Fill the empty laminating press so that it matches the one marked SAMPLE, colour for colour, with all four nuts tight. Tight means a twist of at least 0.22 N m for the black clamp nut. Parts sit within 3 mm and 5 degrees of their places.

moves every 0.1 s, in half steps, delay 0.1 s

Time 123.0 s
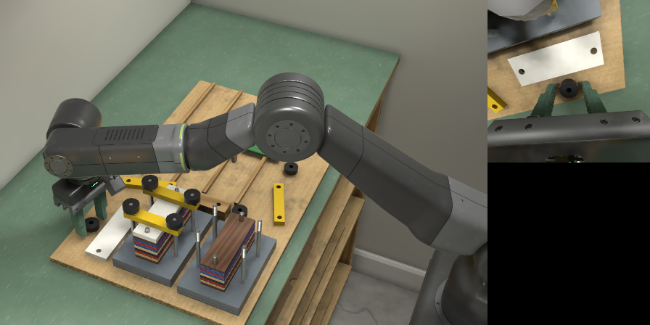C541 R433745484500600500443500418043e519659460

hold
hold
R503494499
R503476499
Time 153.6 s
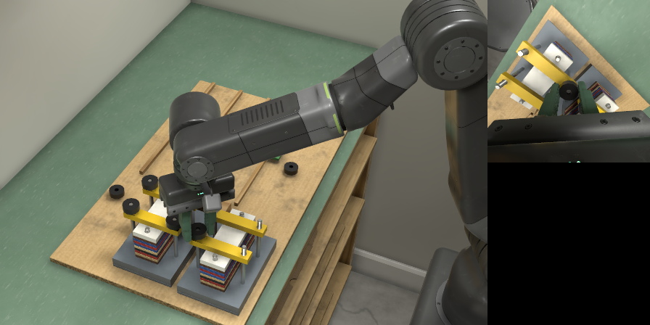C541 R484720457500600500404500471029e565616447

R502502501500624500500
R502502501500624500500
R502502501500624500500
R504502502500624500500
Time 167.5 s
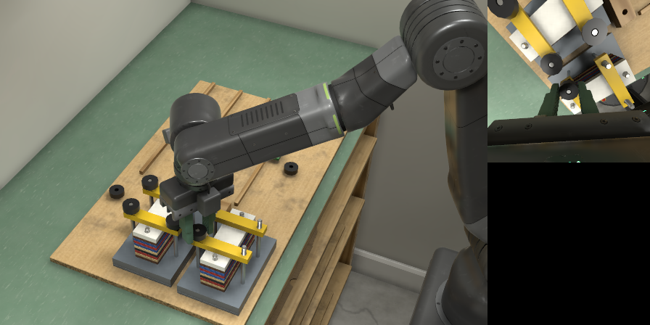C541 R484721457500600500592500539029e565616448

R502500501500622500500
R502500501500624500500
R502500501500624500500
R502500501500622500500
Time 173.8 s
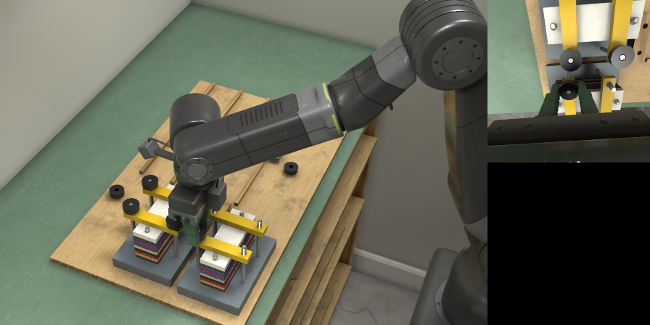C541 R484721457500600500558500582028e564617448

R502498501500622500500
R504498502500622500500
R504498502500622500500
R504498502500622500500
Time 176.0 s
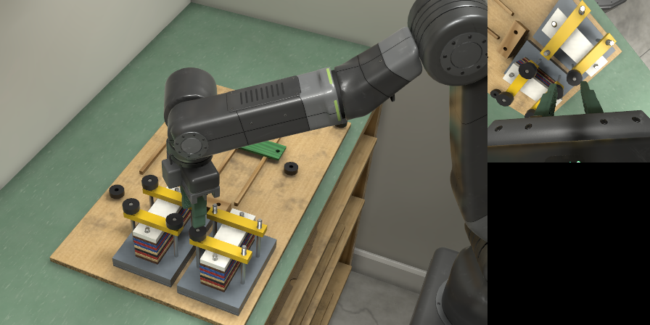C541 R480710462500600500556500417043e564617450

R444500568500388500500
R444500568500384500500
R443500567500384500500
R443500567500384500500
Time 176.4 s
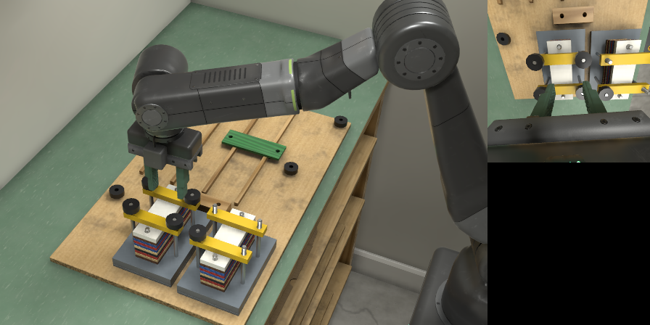C541 R469710475500600500597500474043e555622454

R444502568499384502500
R445508566499384502500
R444516568502384501500
R443530567502384501500
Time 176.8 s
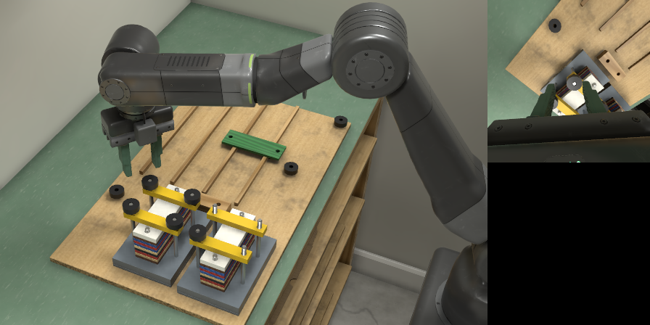C541 R457711489500600499583500556043e543631461

R445546566500388500500
R453576556499400502500
R463596546501420503500
R478586527502452501500
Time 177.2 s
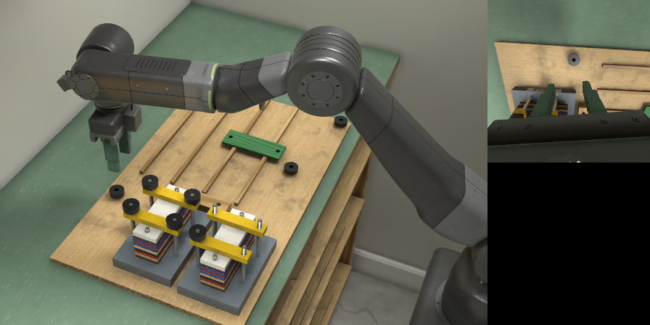C541 R445722502501600499518500598043e530646468

R492560510502480501500
R500528500
R503508499500498500500
hold
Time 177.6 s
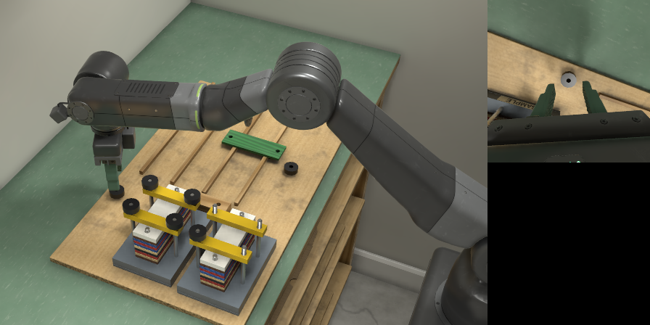C541 R442736506500600500495500600043e524653471

hold
R502498501499478502500
R502498501499450502500
R503500499500424500500
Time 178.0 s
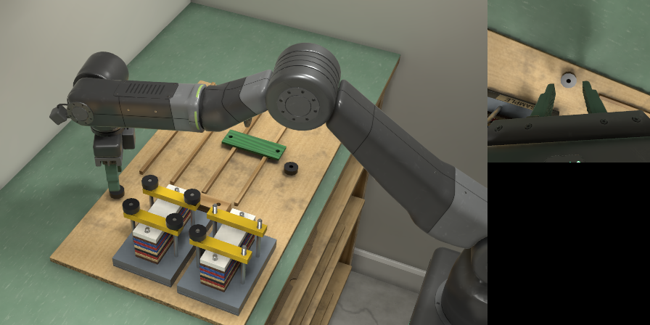C541 R442736506500600500484500599043e524653471

R503500499500406500500
R503500499500398500500
R502498501500396500500
R502500501500396500500
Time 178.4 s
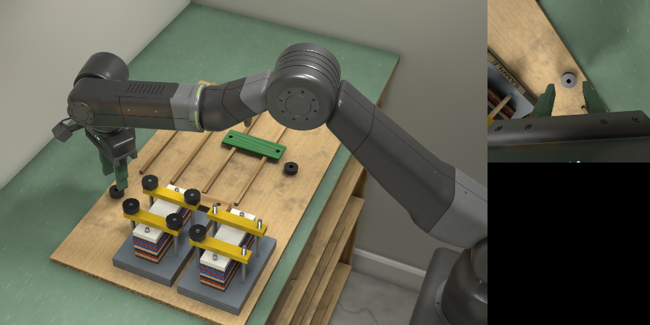C541 R442736506500600500432500573043e524653471

R502502501500400500500
R503514499499416502500
R501528498499438502500
R502536501502466501500
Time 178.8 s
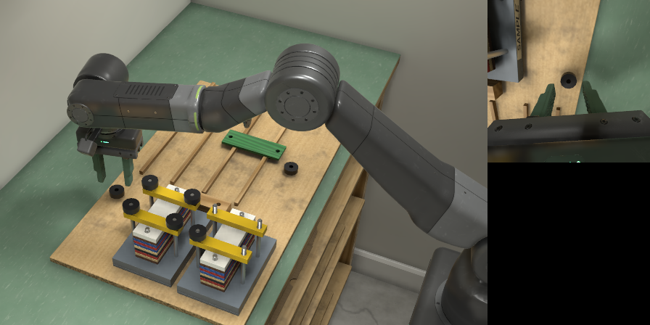C541 R442738506500600500400500505043e524654471

R502534501
R503526499
R503516499500502500474
hold
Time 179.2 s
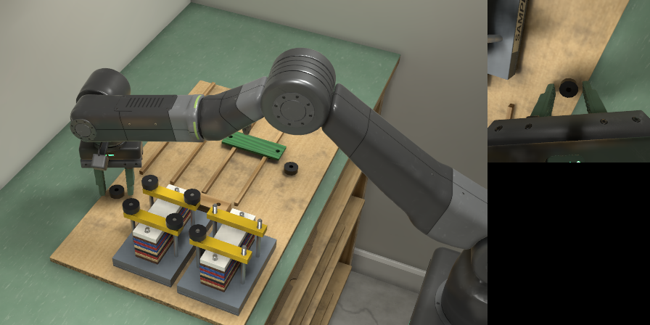C541 R442745506500600500400500496043e523656471

hold
hold
hold
hold
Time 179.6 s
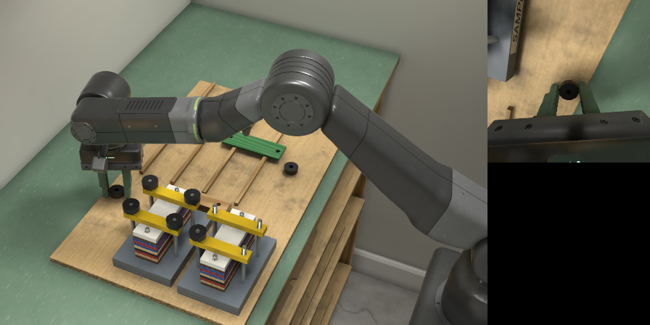C541 R442746506500600500400500496028e522656471

R502494501
R502476501
R502450501
R503412499
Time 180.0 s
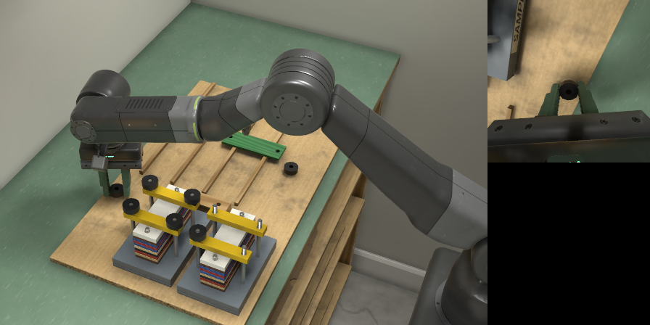C541 R442744506500600500400500496028e523655471

R505384496500496500500
R523376479500484500500
R548390458498470499500
R575420434498452499500
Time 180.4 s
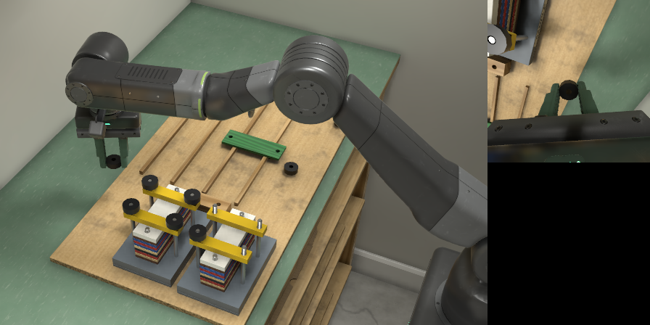C541 R445720503500600500401500489028e532643468

R592450416500438500500
R601474407500432500500
R604486407500432500500
R604494407499432497500
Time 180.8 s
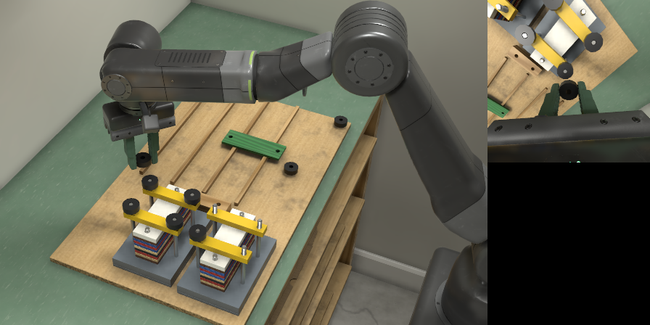C541 R464710486499600500416500446028e552624458

R604496407499430497500
R604498407498430499500
R604500407498432499500
R603504408500434500500
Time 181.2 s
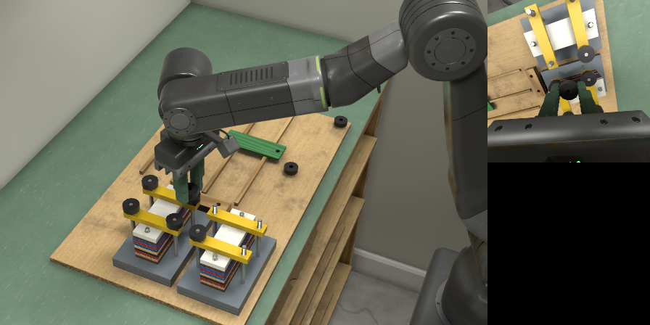C541 R483710468500600500447500415028e567615451

R595510415500438500500
R570520440498454499500
R540526465498474499500
R515520485498488499500
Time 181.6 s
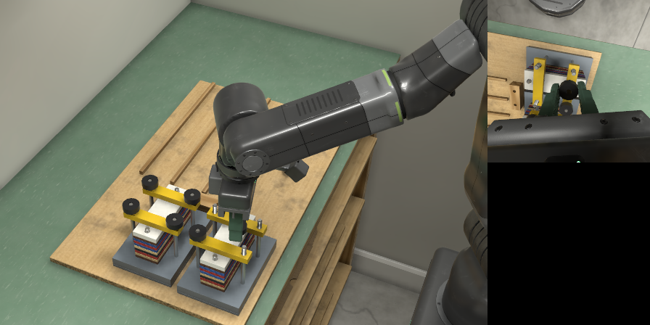C541 R503713450500600500490500400028e584609447

R505506496
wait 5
R500500500
hold
hold
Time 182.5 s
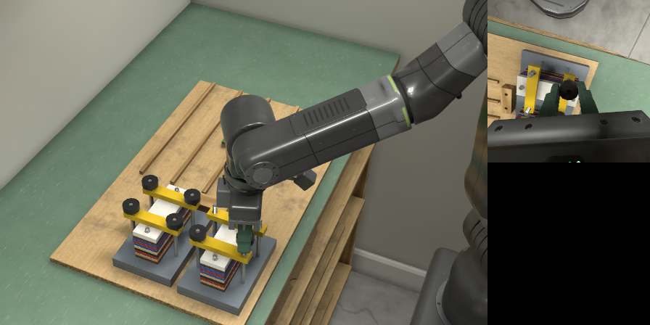C541 R504715449500600500493500400028e584609446

R502498501
hold
R502506501
R500514500500498500500
R500518500
R502516501
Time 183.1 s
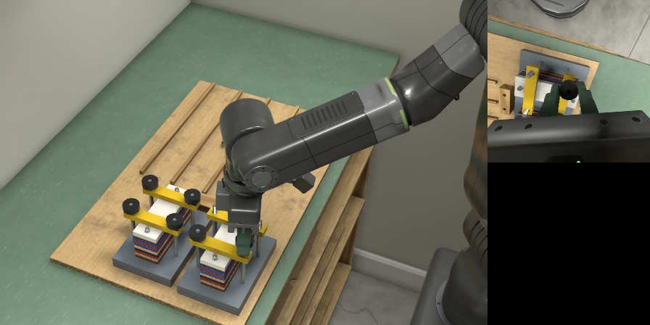C541 R503717449500600500494500400028e583610446

R502516501
R502514501500508500500
R502508501500550500500
R502502501500594500500
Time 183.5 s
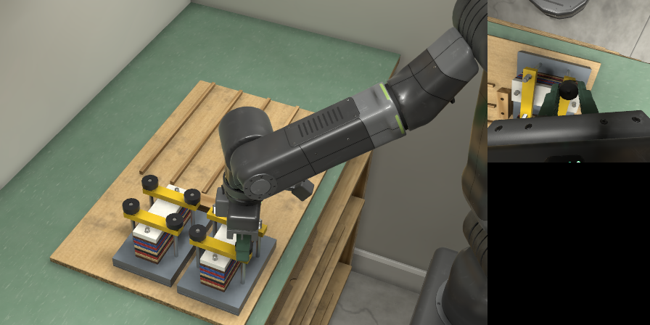C541 R503720449500600500480500402028e580610446

R502500501500616500500
R502500501500622500500
R502500501500624500500
R502500501500622500500
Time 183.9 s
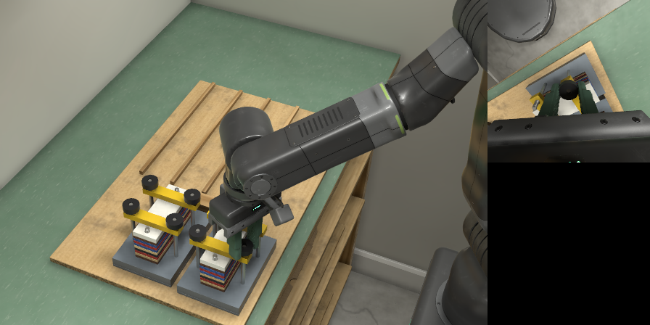C541 R503720449500600500412500453028e581610446

R502500501500622500500
R502500501500622500500
R502500501500622500500
R502500501500624500500
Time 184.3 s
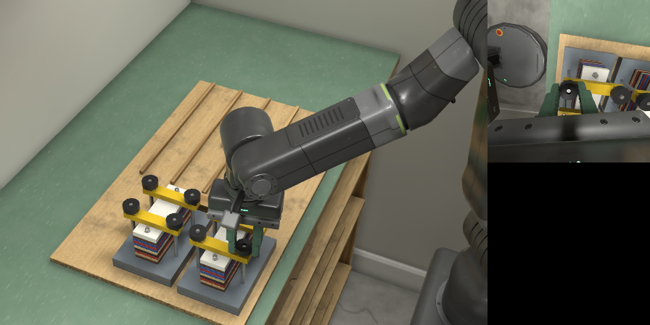C541 R504720449500600500408500539028e581610446

R502500501500624500500
R502500501500622500500
R502500501500622500500
R502500501500622500500
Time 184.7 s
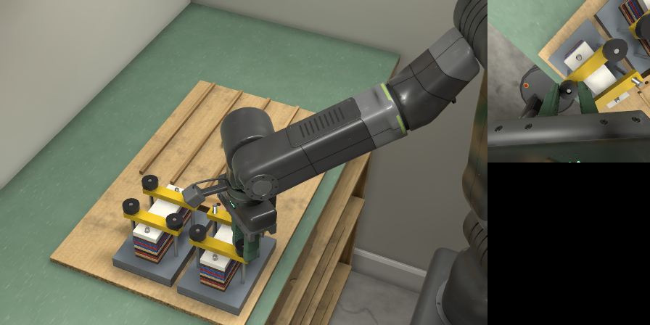C541 R504720449500600500474500597028e581610446

R500500500500622500500
R500500500500622500500
R500500500500624500500
R500500500500624500500
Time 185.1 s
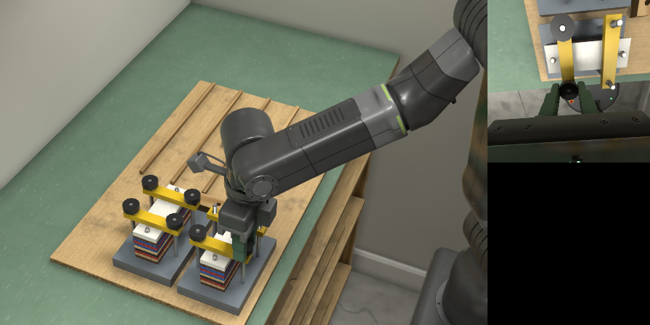C541 R504720449500600500560500580028e581610446

R500500500500622500500
R500500500500622500500
R500500500500622500500
R500500500500622500500
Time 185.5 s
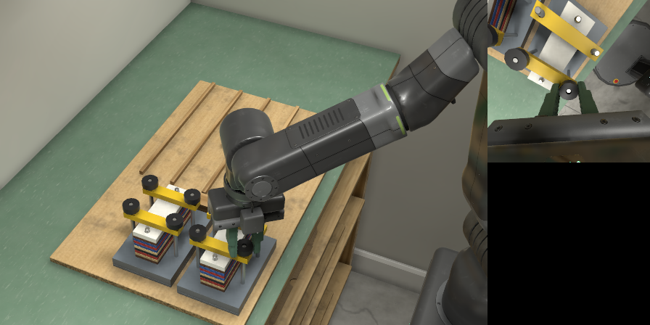C541 R504720449500600500599500515028e580610446

R500500500500622500500
R500500500500624500500
R500500500499624502500
R500500500500614500510
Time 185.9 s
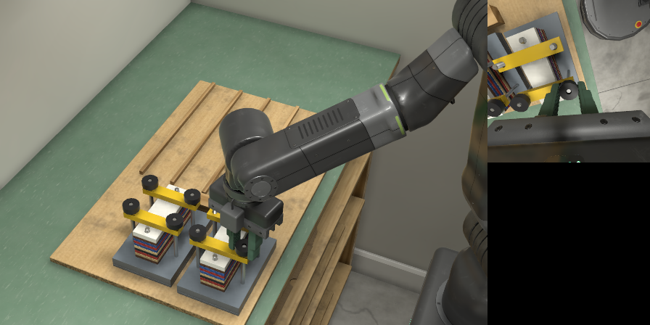C541 R503720449500600500565500424028e580610446

R500500500500572500500
R500500500500528500500
hold
hold
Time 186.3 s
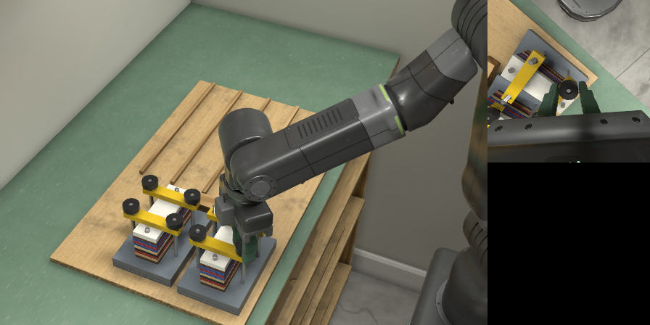C541 R503720449501600500537500407038e580610446

hold
R504500502499490502500
R504498502499450502500
R502496501500406500500
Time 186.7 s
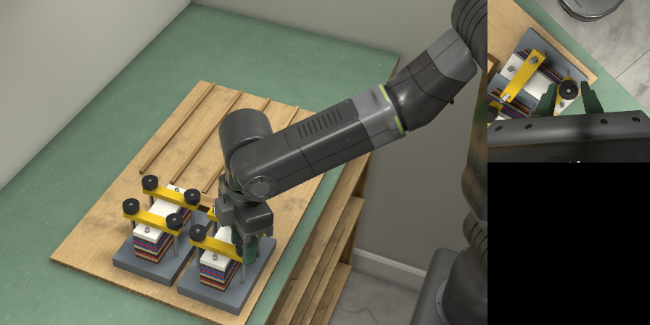C541 R503721449500600500543500410038e580610446

R502496501500382500500
R502498501500378500500
R502498501500378500500
R502498501500378500500
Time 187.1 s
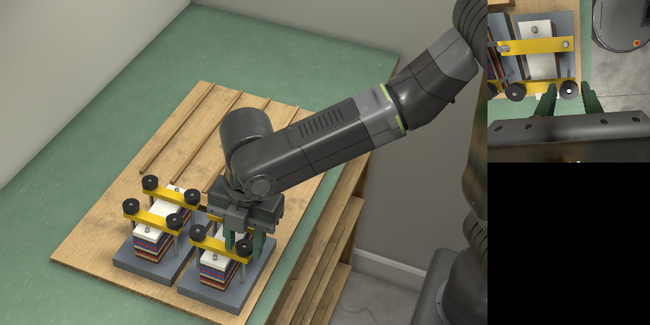C541 R503720449500600500599500483038e581610446

R502498501500376500500
R502500501500376500500
R502500501500378500500
R502500501500378500500
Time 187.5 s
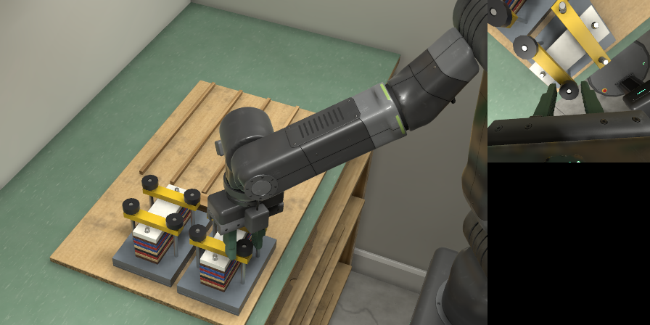C541 R503720449500600500574500567038e581610446

R502498501500378500500
R503498499500378500500
R502498501500378500500
R502498501500378500500
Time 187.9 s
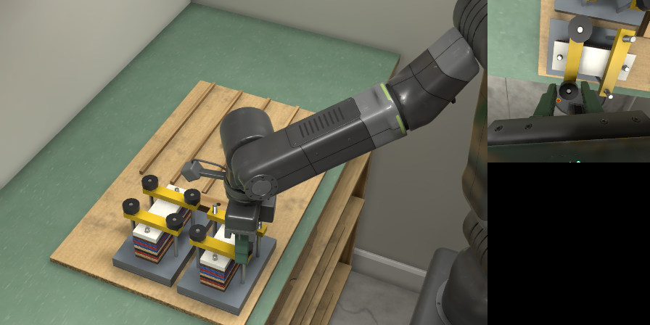C541 R504720449500600500494500600038e581610446

R502500501500378500500
R500500500500378500500
R502500501500378500500
R502498501500376500500
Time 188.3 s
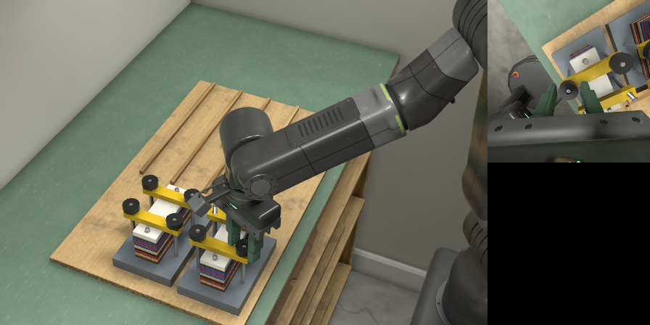C541 R503720449500600500425500566038e581610446

R502498501500376500500
R502498501500378500500
R502500501500378500500
R503500499500378500500
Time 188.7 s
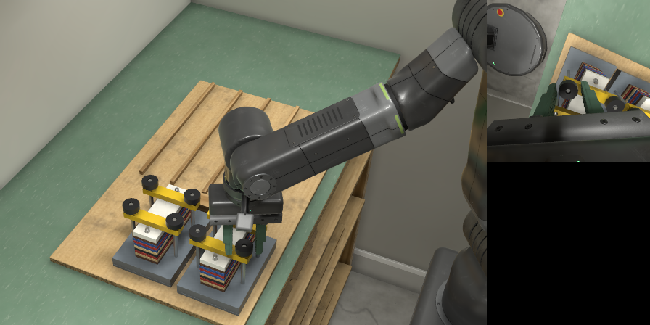C541 R503720449500600500404500471038e580610446

R503500499500378500500
R502498501499378502500
R502498501499378502500
R502498501500386500479
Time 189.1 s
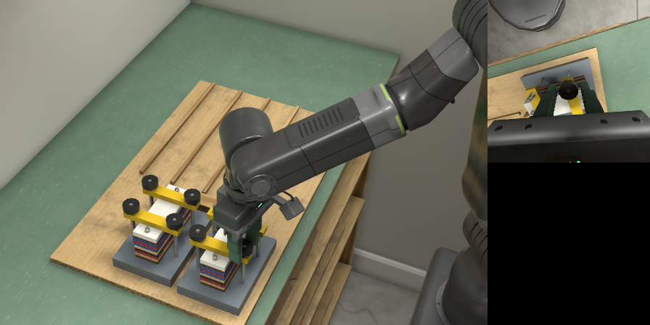C541 R503720449500600500453500412038e581610446

R500500500500426500500
hold
hold
hold
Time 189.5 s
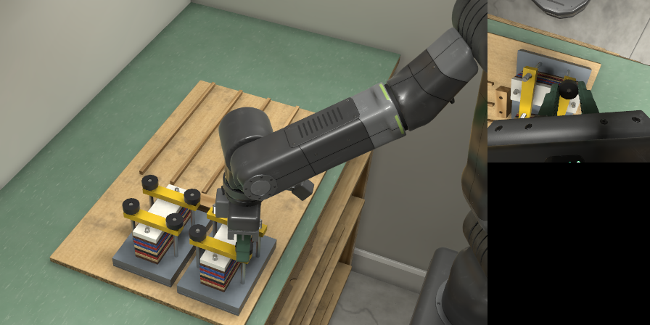C541 R503720449500600500494500400029e580610446

R502498501
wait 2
R502498501500550500500
R502498501500600500500
R503498499500620500500
R503498499500622500500
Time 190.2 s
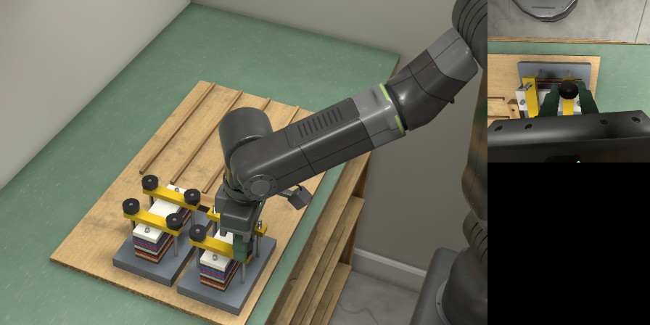C541 R503720449500600500460500408028e580610446

R503498499500622500500
R503498499500622500500
R503498499500622500500
R501498498500622500500
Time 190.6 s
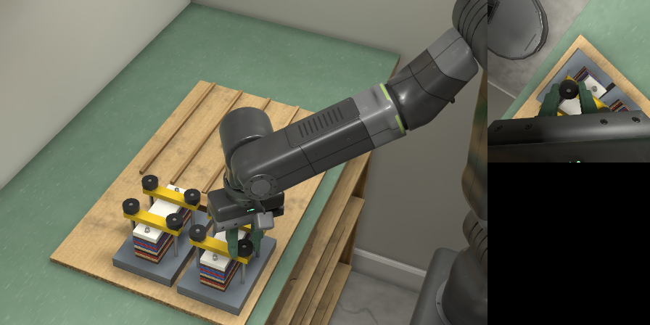C541 R503720449500600500401500485028e581610446

R501498498500624500500
R501498498500624500500
R500498500500622500500
R500498500500622500500
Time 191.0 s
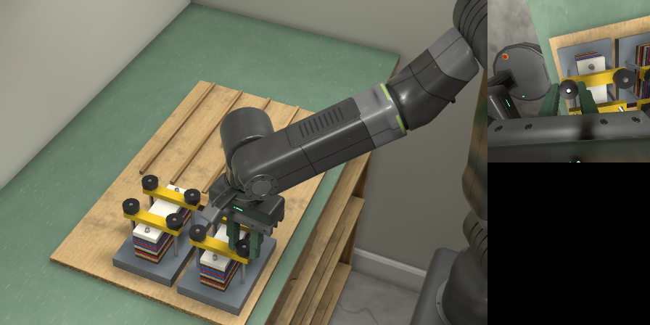C541 R504720449500600500427500568028e581610446

R500498500500622500500
R500498500500622500500
R500498500500622500500
R500498500500622500500
